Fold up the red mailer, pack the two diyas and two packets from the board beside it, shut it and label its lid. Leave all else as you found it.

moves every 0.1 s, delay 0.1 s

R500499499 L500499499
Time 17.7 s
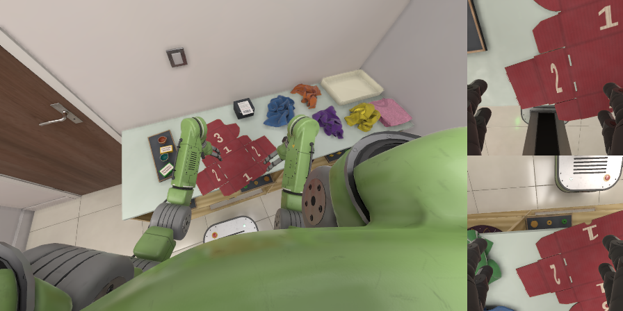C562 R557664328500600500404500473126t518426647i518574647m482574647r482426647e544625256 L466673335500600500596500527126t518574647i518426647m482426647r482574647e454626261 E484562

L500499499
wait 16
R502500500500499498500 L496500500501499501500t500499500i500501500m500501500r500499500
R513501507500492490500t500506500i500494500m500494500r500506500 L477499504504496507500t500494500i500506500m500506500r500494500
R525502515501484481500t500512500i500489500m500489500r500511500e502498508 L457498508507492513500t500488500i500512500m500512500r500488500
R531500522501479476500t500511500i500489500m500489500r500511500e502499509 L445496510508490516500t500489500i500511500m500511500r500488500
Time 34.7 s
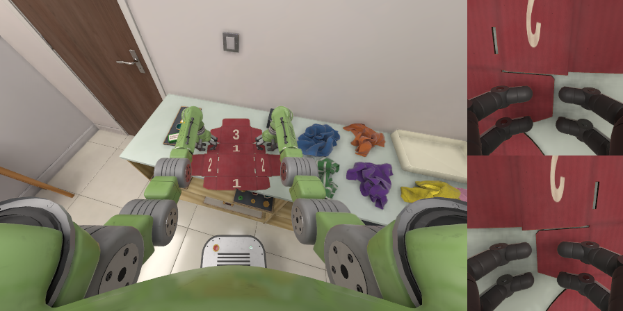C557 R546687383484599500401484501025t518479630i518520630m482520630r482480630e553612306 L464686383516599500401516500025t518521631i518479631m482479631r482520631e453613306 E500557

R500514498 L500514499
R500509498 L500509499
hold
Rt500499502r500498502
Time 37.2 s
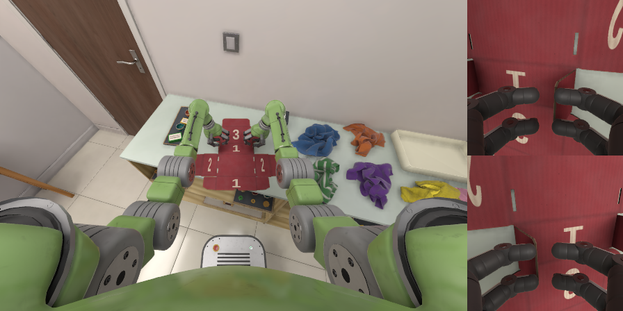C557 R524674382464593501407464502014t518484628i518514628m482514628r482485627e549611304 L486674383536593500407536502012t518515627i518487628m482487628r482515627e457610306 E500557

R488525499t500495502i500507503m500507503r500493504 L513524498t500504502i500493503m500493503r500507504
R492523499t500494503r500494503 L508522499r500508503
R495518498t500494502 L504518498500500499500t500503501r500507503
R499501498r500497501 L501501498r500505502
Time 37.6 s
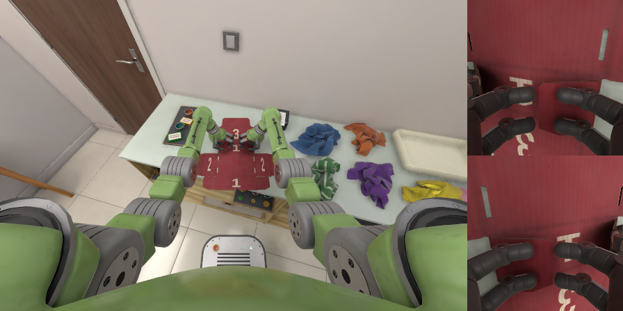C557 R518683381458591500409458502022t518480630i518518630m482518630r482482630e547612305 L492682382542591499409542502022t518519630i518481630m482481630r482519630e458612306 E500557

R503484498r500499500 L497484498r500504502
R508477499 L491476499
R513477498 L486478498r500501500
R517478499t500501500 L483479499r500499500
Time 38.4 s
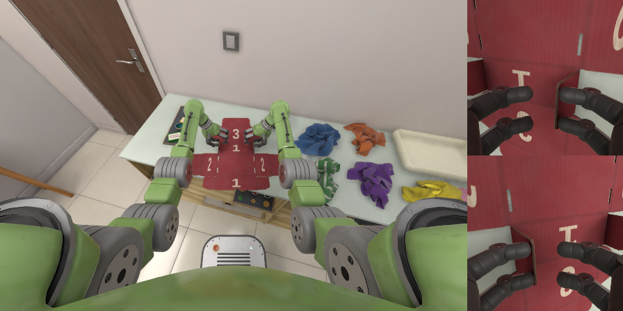C557 R526670381458591501409458502025t518479631i518520630m482520630r482480631e551610303 L484670382542591499409543502025t518521631i518480631m482480631r482522632e454610305 E500557

hold
R500499499
hold
L500499499
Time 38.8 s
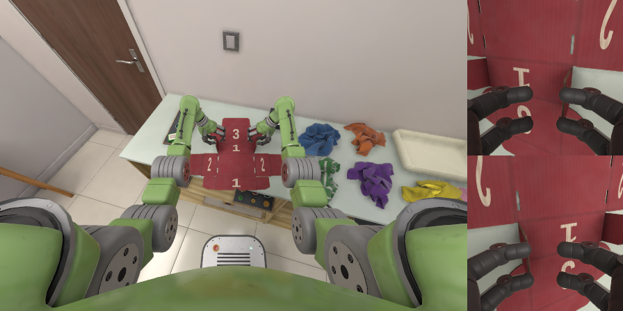C557 R529667381458591501409458502025t518479631i518520630m482520630r482480631e552609303 L481667382542591499409542502025t518521631i518480631m482480631r482520631e453608305 E500557

hold
R499498498 L500498498
L500498497
R499498498
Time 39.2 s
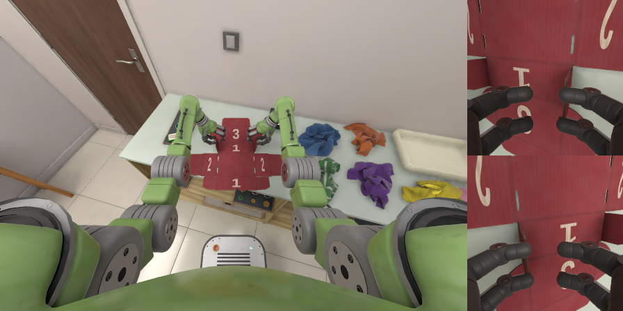C557 R529667381458591501409458502025t518479631i518520630m482520630r482480631e552609303 L481666382542591499409542502025t518521631i518480631m482480631r482520631e453608305 E500557

R500499498
hold
hold
R497496484506490496500t500495499i500506500m500506500r500494500 L496505499500500510500
R494493469511481492500t500491501i500510500m500510500r500490500 L493510499501500520500
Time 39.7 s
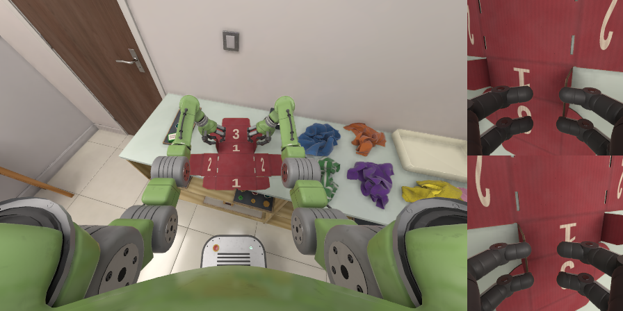C557 R529666381458591501409458501025t518479631i518520630m482520630r482479631e552609303 L481666382542591499409542502025t518521631i518480631m482480631r482520631e453608304 E500557

R493492460513476489500t500492501 L493514498501500522500
R494492459513475488500t500495500r500495500 L495516497501500517500
R494493460513475488500 L496521498500500510500
R493494461513475489500t500500499 L498523499t500497500i500503500m500503500r500497500
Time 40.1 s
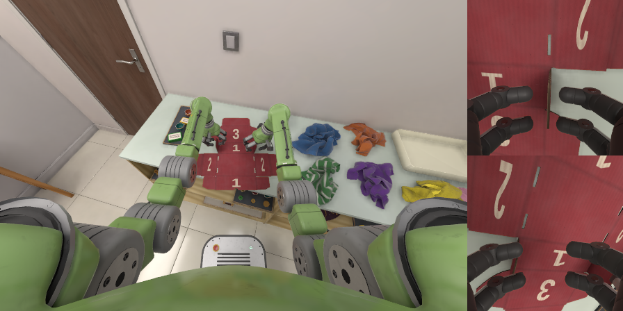C557 R526663366472596507410476463043t518470631i518529630m482529630r482470631e548617288 L478673382516599500401516502025t518521631i518480631m482480631r482520631e458609305 E500557

R492495462513475489500 L499516500t500495500i500505500m500505500r500494500
R492496463513476488500 L500506500501500501500i500505500m500505500
R493500465514476488500 Lt500496500i500505500m500505500r500494500
R493505467514477488500 Lt500497500i500505500m500505500r500494500
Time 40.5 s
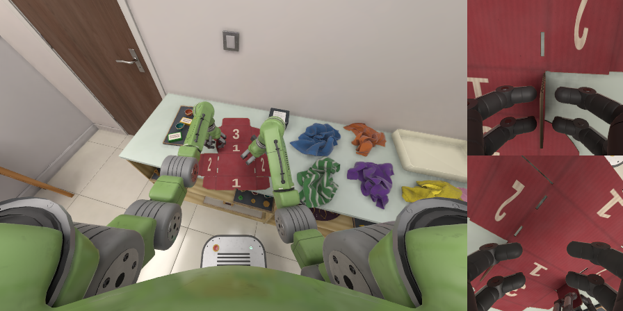C557 R524662351484597519426501433044t518470631i518530630m482530630r482470631e546624269 L477679382514599499401514502016t518516631i518484631m482484631r482515631e459610306 E500557

R493509469514477487500 Lt500497500i500505500m500505500r500494500
R492510471514477487500 Lt500497500i500505500m500505500r500494500
R491511471515477487500 Lt500496500i500505500m500505500r500494500
R491512470515478487500 Lt500496500i500505500m500505500r500495500
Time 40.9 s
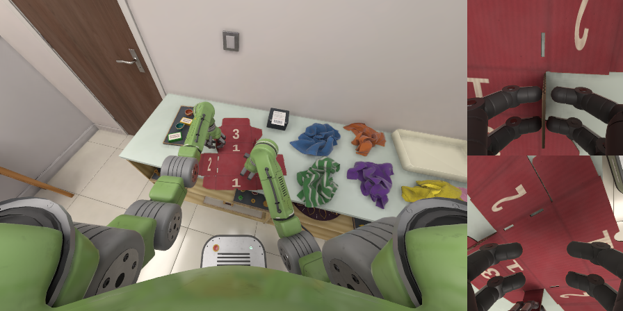C557 R521665339493594535455528415044t518470631i518530630m482530630r482470631e548632251 L477679382514599500401514502007t518513631i518490631m482490631r482508631e459610306 E500557

R491512469515479488500 Lt500496500i500501500m500505500r500499499
R492513470514480489500 Lt500496500m500500499
R494515473511485492500 Lt500495500i500499499
R495518477508490495500 L500498499t500499498i500505497m500505497r500494497
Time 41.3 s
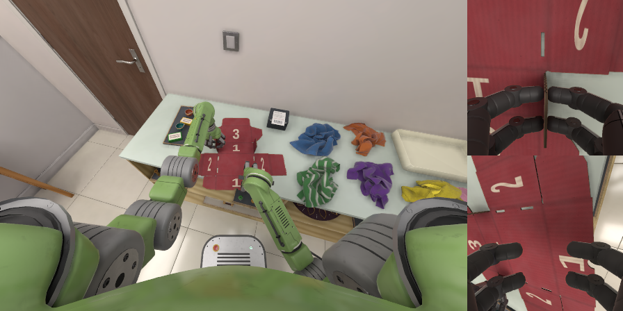C557 R517670328496586552487551415044t518470631i518530630m482530630r482470631e557635233 L477679382514599500401514502001t518508631i518491631m482492631r482508632e459610306 E500557

R496521481506495498500 L500490499499500500500t500495495i500513492m500514492r500487492
R497522485504498500500 L500481499498500500500t500491492i500520487m500521487r500482488
R499514491 L500475500498500500500t500489492i500520486m500521486r500480486
L500476499498501500500i500519487
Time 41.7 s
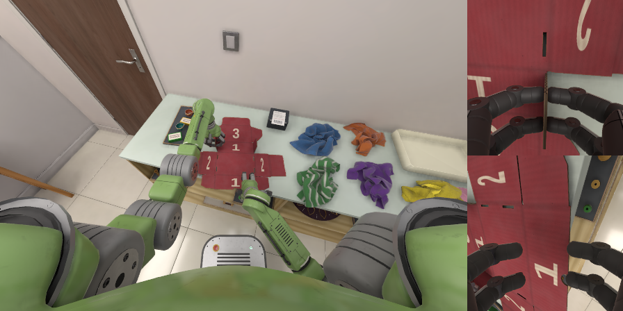C557 R516678321494582557494557418044t518470631i518530630m482530630r482470631e565634224 L477674382514599498401514502000t518507630i518493630m482493630r482507631e459609307 E500557

L499484499m500520486
L499493499r500479485
R499500499
hold
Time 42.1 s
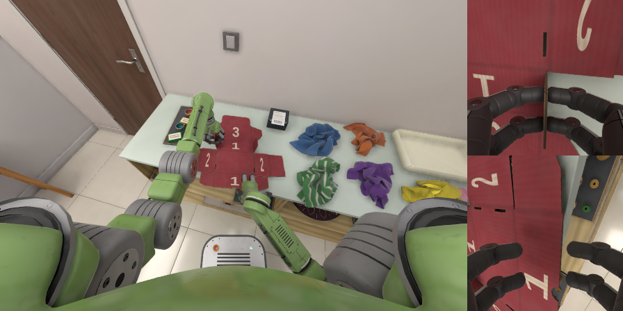C557 R516679321494582557494557418044t518470631i518530630m482530630r482470631e566634224 L477669382513599497401514502000t518507630i518493630m482493631r482507631e459605308 E500557

R500500499 Lt500488492i500519486m500521485
R500505503 Lt500488491i500520485m500522484r500478484
R500511507
R500509512
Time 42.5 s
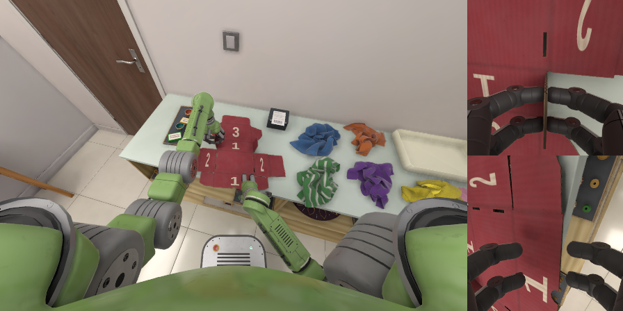C557 R516680322494582557493557418044t518470631i518530630m482530630r482470631e566634224 L477669382513599497401514502000t518507630i518493630m482493631r482508631e459605308 E500557

R500504514
R500501516
R500500515 L500501498
R500499509 L500507498
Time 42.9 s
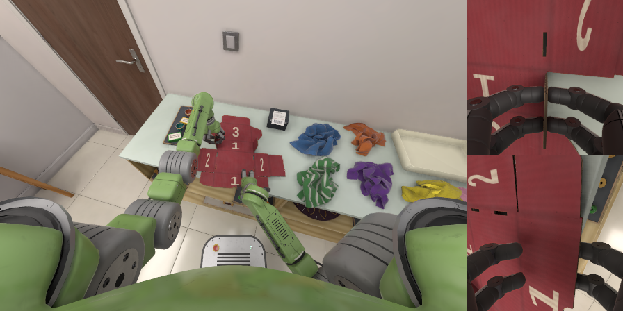C557 R516683328494582557494557418044t518470631i518530630m482530630r482470631e562636227 L477669382514599497401514502000t518507630i518493630m482493631r482508631e459605308 E500557

L500515499501500500500
L500519499
R500500499t500502500i500498500m500498500r500502500 L500519499t500491493i500516489m500517488r500482488
R500500499499500499500t500503499i500497499m500496499r500504499 L500512499501499500500t500497498i500506497m500506497r500493497
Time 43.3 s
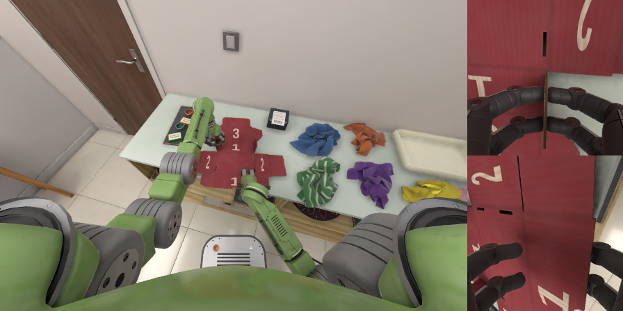C557 R516682330494582557493557418044t518470631i518530630m482530631r482470631e560637228 L477675382514599497401514502000t518507630i518493630m482493631r482507631e459607307 E500557

R499501498498500499500t500505499i500493498m500493498r500507498 L500503499t500501500i500499500m500500501r500501500
R499501498497500498500t500508497i500488495m500488495r500512495 L500493499t500501500m500499500
R499501497497500498500i500490496 L500487498t500502500i500498500m500498500r500502500
R500501498497500498500t500506497i500491496m500490496r500509496e498499503 L501478498t500502500i500498500m500498499r500502500e500499498
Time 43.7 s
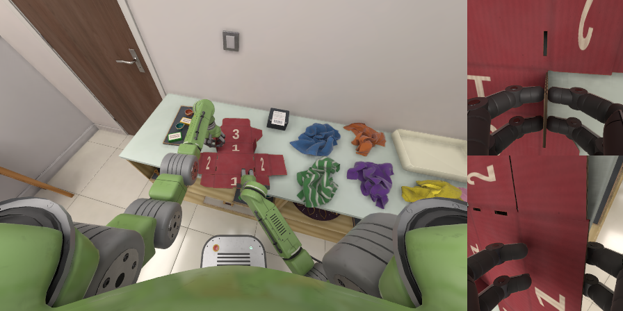C557 R516683329496584555495555416027t518477629i518521627m482521628r482479627e559637229 L477676382514599498401514502001t518509630i518492631m482492632r482509632e459608307 E500557

R500501498497500498500t500501500i500499500m500498500r500501500 L502472496501500500500t500506500i500494500m500493499r500506499e501498497
R500502498497500498500t500497503i500506505m500506505r500493505e496505506 L507474492501500501500t500511500i500489500m500488499r500511499e501496498
R499502498497500498500i500505505m500504504r500495505 L513483487502500502500t500515501i500485500m500484500r500515499e506500488
R500502497497500498500t500499503i500504504m500505504r500496504 L518491482503500503500t500517501i500482500m500483500r500517500e509509483
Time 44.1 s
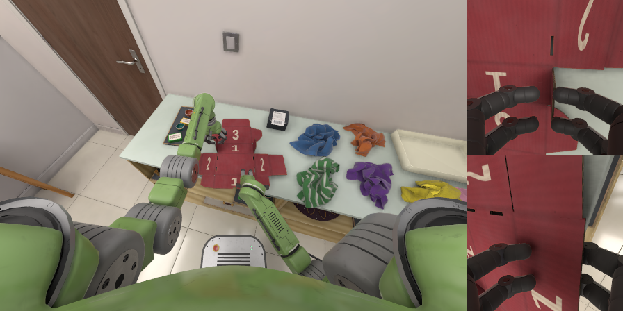C557 R516685329498586551496551414025t518479629i518520628m482520629r482480629e558637231 L479667380513599499401513502017t518518630i518484631m482484631r482517631e460608305 E500557

R499500498498500498500t500502501i500501501m500501501r500499501e497501505 L521494480503500503500t500515506i500481507m500482507r500518507
R500502497497500498500i500499500m500499500r500501500 L522499477503500503500t500514512i500483513m500484513r500518514
R500501498497500498500 L523499478503500503500t500512513i500491511m500491511r500512512
L523500479503500503500i500493507m500493507r500507507
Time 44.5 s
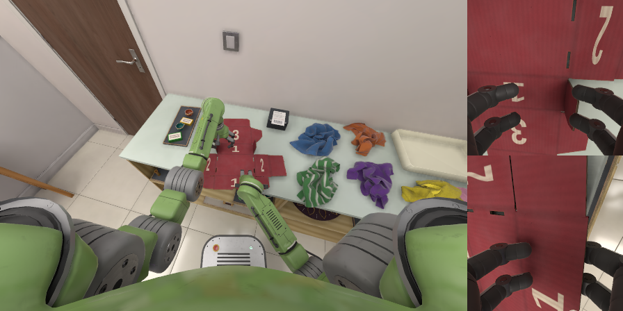C557 R516685328501588548498548412026t518480631i518522631m482522631r482479631e557638233 L488665372508600505400508502060t518538640i518462640m482462640r482539641e463612297 E500557

Ri500499500 L521505480503500504500t500504503i500497503
L517517485503500504500t500503501m500497502
Ri500499500 L513529491503500503500t500500499i500499501
L508537497502500503500
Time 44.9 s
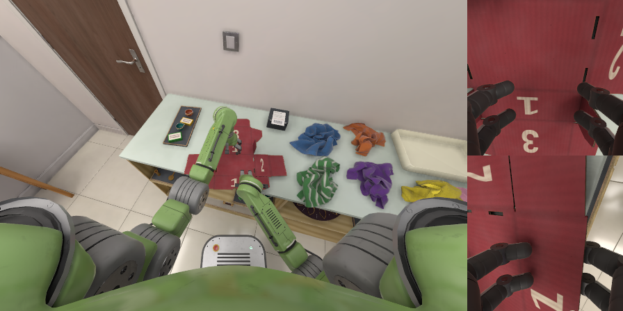C557 R516685328501588547498547412025t518480631i518521631m482521631r482479630e557638234 L495669366503600509400503502071t518544646i518457645m482457645r482543645e467617289 E500557

L504539500t500499500
L502534500501500501500
L501527499
L501515498
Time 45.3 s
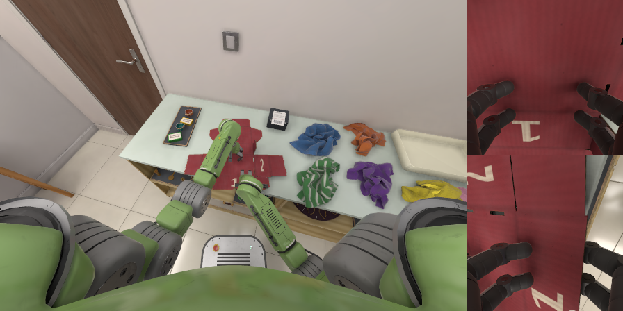C557 R516686328501588547498547412025t518480631i518521631m482521631r482479630e557638234 L498684366500599510400500502070t518543645i518457645m482457645r482543645e468621288 E500557

Rm500499499 L499511497
R499498500m500498499
Ri500498498 Lt500498500
R498497500i500497498 Li500498502
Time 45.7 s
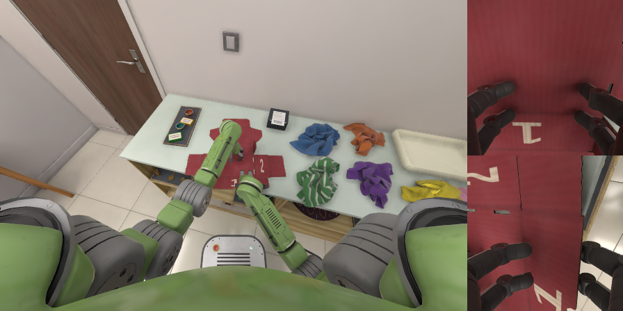C557 R516686329501588547498547412026t518480631i518522632m482522632r482479630e557638235 L498684367500599511400500502070t518544645i518458644m482457645r482543645e469621289 E500557

R494491498497500501500m500497498
R490484498493501502500 Lt500497500
R490479504491501503500i500496497m500496498 Lt500497501i500497502
R494478512490500505500
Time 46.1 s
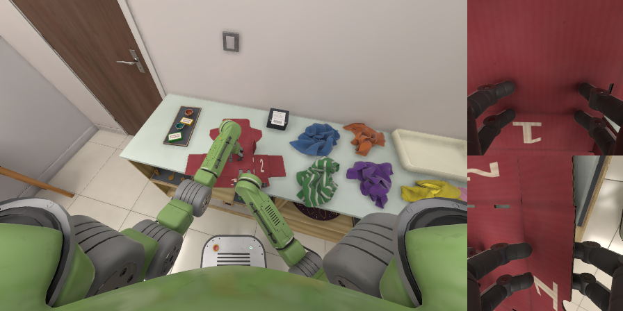C557 R513682328500591542497542409026t518480631i518522631m482522632r482479630e555638237 L498684367501599511400501502070t518544645i518458644m482457645r482543645e468621289 E500557

R498479518492500507500m500496497 Lt500496501
R500480522495500508500m500496497 Li500497502
R503484523500500508500 Li500497502
R507488525503500508500m500495497 Li500496502
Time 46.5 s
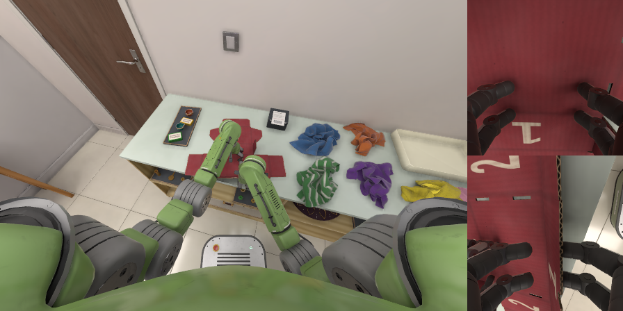C557 R513675335491594534493534406024t518480631i518520630m482522631r482479630e550637245 L498684367501599511400500502070t519544646i518458645m482457645r482543645e469621289 E500557

R510493525505501508500
R513498525505502508500
R515505524505501507500 Li500497502
R516510523504501505500i500498500m500497500
